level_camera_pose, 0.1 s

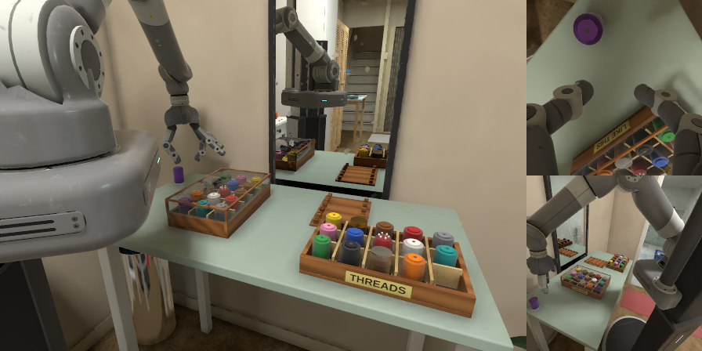R -265 261 984, 4 100 2, 94 -4 35, 45, tips 0 -36 176, 30 125 157, 0 33 178, -30 116 164. Base. Camera 375, 0 32 95, 100 1 0
R434565496504600502594496535045t500500500i500500500m500500500r500500500 B500500500

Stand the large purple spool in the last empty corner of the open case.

R425566503503600502594496535046m500500499r500505495
